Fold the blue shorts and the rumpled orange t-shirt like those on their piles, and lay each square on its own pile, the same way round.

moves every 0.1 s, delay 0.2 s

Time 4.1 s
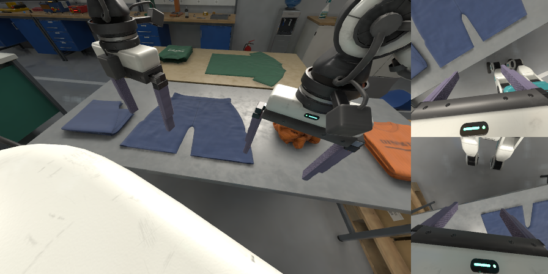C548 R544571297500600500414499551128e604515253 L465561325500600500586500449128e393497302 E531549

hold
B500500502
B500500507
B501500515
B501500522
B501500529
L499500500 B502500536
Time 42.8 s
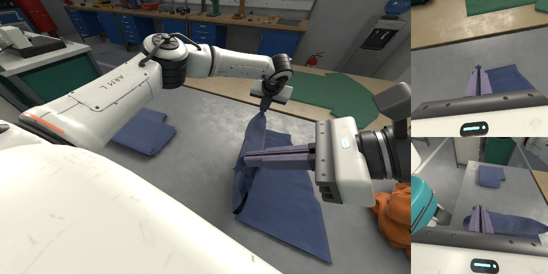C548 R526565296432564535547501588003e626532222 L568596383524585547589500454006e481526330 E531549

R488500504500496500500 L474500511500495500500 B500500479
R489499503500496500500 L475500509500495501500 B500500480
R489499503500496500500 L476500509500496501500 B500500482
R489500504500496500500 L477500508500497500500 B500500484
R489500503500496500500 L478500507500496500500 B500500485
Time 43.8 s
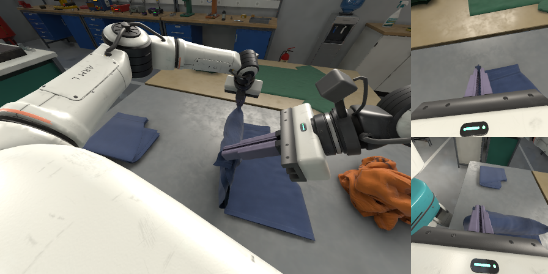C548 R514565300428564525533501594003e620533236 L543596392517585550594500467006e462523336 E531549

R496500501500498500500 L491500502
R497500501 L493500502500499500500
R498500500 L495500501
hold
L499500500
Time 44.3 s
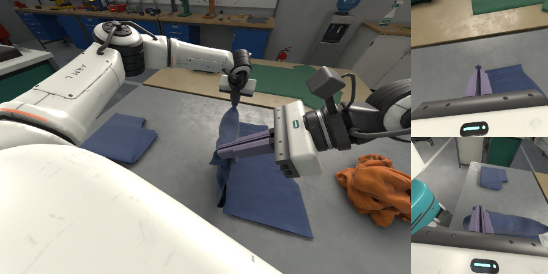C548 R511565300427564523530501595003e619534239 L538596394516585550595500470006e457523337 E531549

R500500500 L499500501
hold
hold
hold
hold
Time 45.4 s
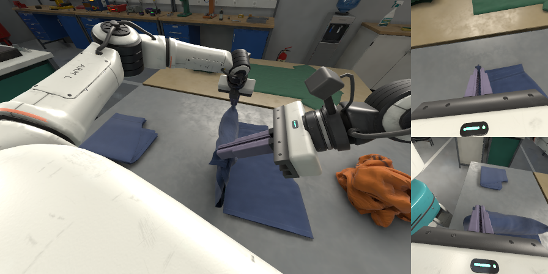C548 R511565300427564523530501595003e619534239 L537596394515585550595500470006e457523337 E531549

R522504493500500501500 L513501496500501500500
R528506491 L515501495500502500500
R530507491 L516502496
R529508491500500501500 L516502496501501499500
R529510491 L516503496501502499500
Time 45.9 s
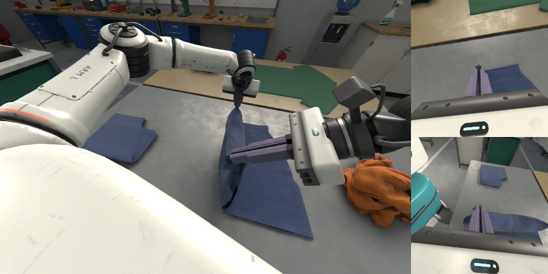C548 R520567298426564523531500595003e623537230 L542596392516585550595500469006e461524336 E531549

R528511491 L515504496
R528513492500499501500 L515506495500501500500
R527515492 L514508496500501500500
R526516492500500501500 L513508497500502500500
R526517493 L513508497
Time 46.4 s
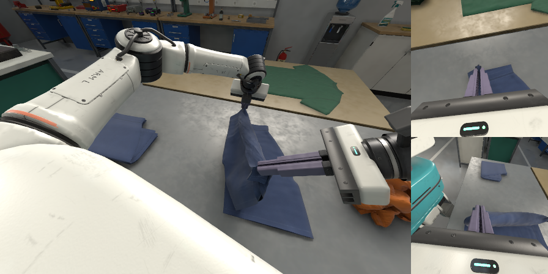C548 R537573293425562523530500595003e628542215 L550599390518585550594500467006e468526335 E531549

R526518493500500500500 L512509497501501500500
R525518493500500501500e501503481 L513509496501502500500
R525519493e501502481 L512509497
R524520493500500501500e500503483 L512510497500502499500
R523520493 L512510497
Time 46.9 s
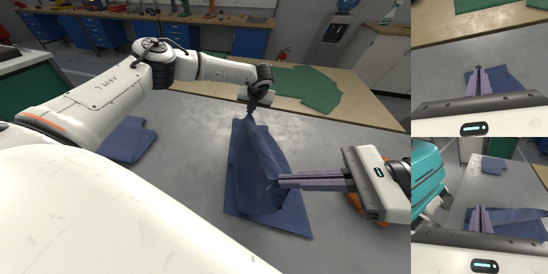C548 R551582289424561524530500595003e629546203 L557604388519585550593500464006e475529333 E531549

R522521493 L511510497500501500500
R523522493500500501500 L511511497500501500500
R522523494 L511511498501502500500
R521524494 L510511498501502500500
R520524494500500500500 L509513498
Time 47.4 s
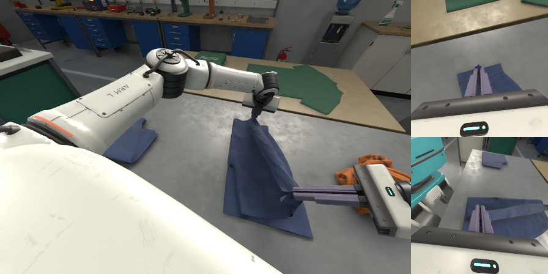C548 R564594286423559524531500595003e628548195 L564610386520585549592500462006e481534331 E531549

R519525494500500501500 L509513498500501500500
R518526494500500501500 L509513498500502500500
R516527495 L509513498
R515526496500500500500 L507513499501501500500
R511522496 L505511499
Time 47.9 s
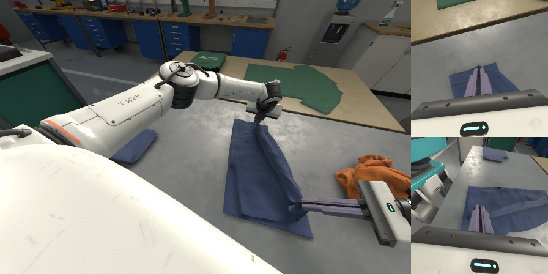C548 R574607283422557525531500595003e627552193 L569616385522585548591500459006e487539327 E531549

R507517497500499500500 L503508500500501500500
R504509498 L502504500
R501503499499500500500
hold
hold
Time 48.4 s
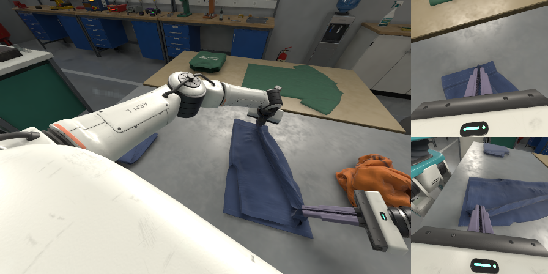C548 R580619281421556525530499595003e626556194 L572622384522585548590500457006e490543325 E531549

R496492500 L498497502
R492483502500500501500 L497493502
R486475503500500502500 L495489502501499500500
R481469504500500503500 L493487502
R478466506501500503500e503490500 L492487503500499500500
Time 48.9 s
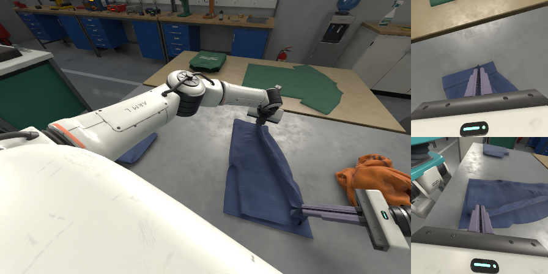C548 R579615282421556525531500595003e626555193 L572621384523585548590500457006e489542326 E531549

R477467506501500503500e503490502 L491487503500498500500
R476469506501500503500 L491487503
R474470507501499504500 L490487503501499500500
R473471508501499504500 L490489503
R473472507501500503500 L489489504500499500500
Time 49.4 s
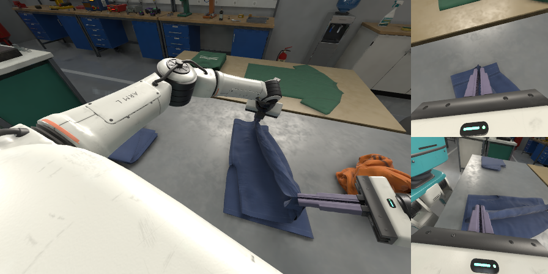C548 R567598284419552526531500595003e628550193 L567613385521585549592500460006e484536329 E531549

R472473507501500503500 L488489503500498500500
R470475508501500503500 L488490503500498500500
R470477509501500503500 L487491504500498500500
R469477508501500503500 L486491504500498500500
R469478508501500503500 L486491504500497500500
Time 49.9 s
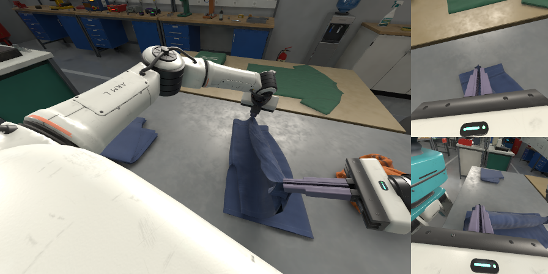C548 R551583289416547527530500595003e628550198 L561607387520584550593500462006e478532332 E531549

R468479509501500503500 L485492505
R467481509501500503500e499496521 L485493504500498500500
R467482509501500503500 L483493505500498500500
R467483509 L483493505500498500500
R467484509500500502500 L484494505500498500500
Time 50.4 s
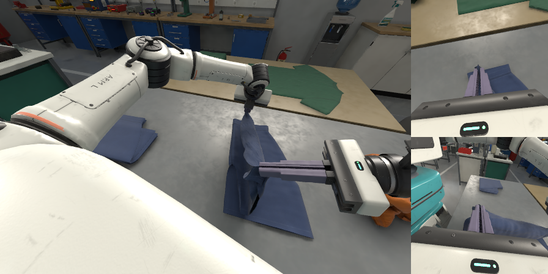C548 R533571294413542527530500595003e627549209 L553603389518584551594500466006e471528334 E531549

R473488507501500502500 L487495504500498500500
R481492505501500502500 L490496503
R491496502 L495498501
hold
R500499500
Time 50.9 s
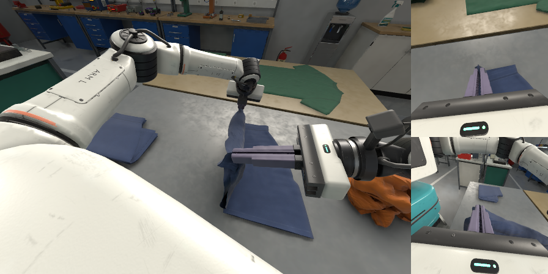C548 R519564298412539528530500595003e625547222 L546600391517584551595500469006e464526336 E531549

hold
hold
hold
hold
hold
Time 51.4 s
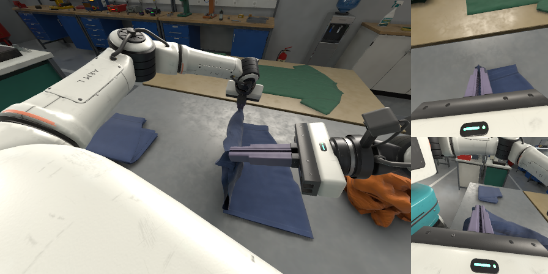C548 R517564298412538528530500595003e625547223 L545599392517584551595500469006e463526336 E531549

hold
hold
hold
hold
hold
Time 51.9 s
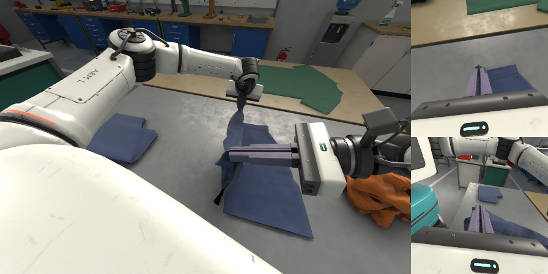C548 R517564298412538528530500595003e625547223 L545600392517584551595500469006e463526336 E531549

hold
L500500501
hold
hold
R500500499
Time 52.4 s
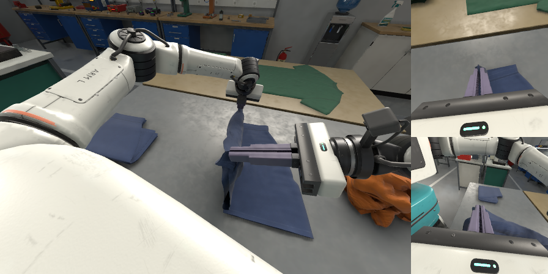C548 R517564298412538528530500595003e625547222 L545600392517584551595500469006e463526336 E531549

hold
hold
hold
hold
hold
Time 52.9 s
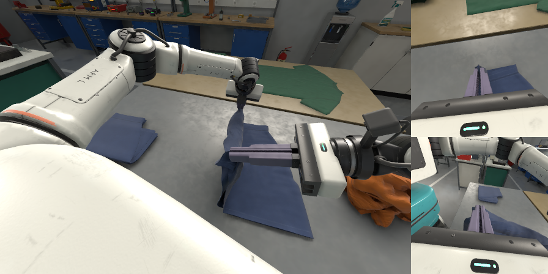C548 R517564298412538528530500595003e625547222 L545600392517584551595500469006e463526336 E531549

hold
hold
hold
hold
hold
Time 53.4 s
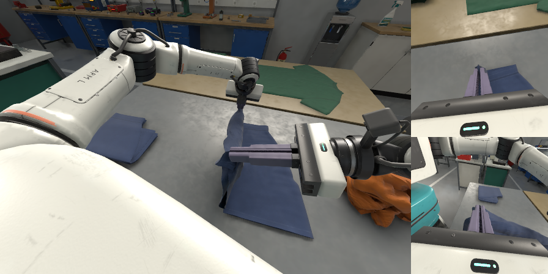C548 R517564298412538528530500595003e625547222 L545600392517584551595500469006e463526336 E531549

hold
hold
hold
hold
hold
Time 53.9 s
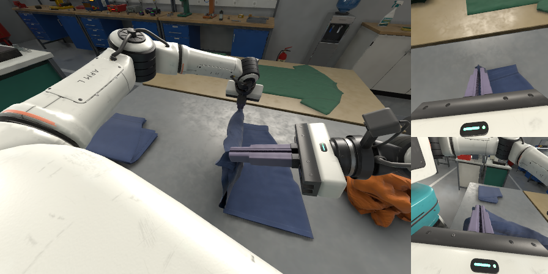C548 R517564298412538528530500595003e625547222 L545600392517584551595500469006e463526336 E531549

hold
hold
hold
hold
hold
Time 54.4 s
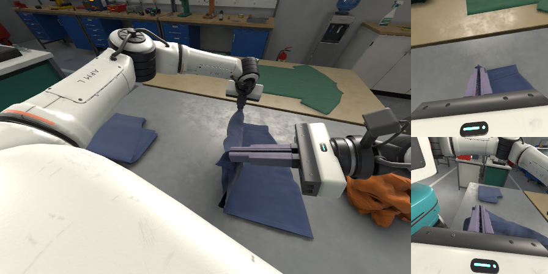C548 R517564298412538528530500595003e625547222 L545600392517584551595500469006e463526336 E531549

R500500500
hold
hold
hold
hold
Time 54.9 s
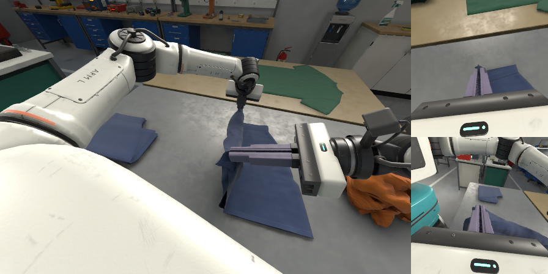C548 R517564298412538528530500595003e625547222 L545600392517584551595500469006e463526336 E531549

hold
hold
hold
hold
hold
